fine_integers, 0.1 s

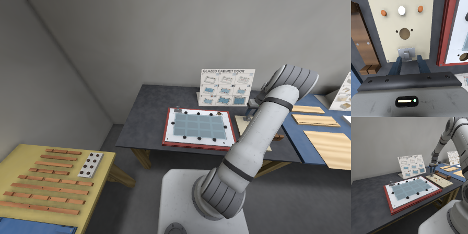R 568 -378 92, -1 1 -100, 7 100 1, 42. Base. Camera 0 151 738, 63 2 -78, 3 -100 0
56772,-37803,9207,-1026,-31290,-119,4206,0,0,0

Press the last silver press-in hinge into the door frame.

56615,-38806,8780,-1032,-31292,-43,4206,-12,-1,0
